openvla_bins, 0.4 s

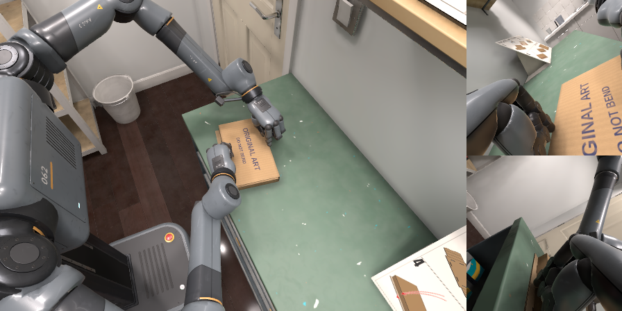R -25 7 875, 29 -4 96, -39 -92 8, 0, tips 24 44 81, 24 49 124, 6 44 75, -13 40 67. L 113 -45 874, 28 71 64, -55 -43 71, 0, tips 23 -44 81, 24 -48 124, 6 -44 75, -13 -40 67. Base. Camera 756, -6 -54 -84

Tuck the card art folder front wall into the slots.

120 129 128 126 125 131 0 127 129 127 128 129 128 128 128 128 128 128 128 135 125 124 128 128 128 0 128 128 128 128 129 127 128 128 128 128 128 128 128 128 128
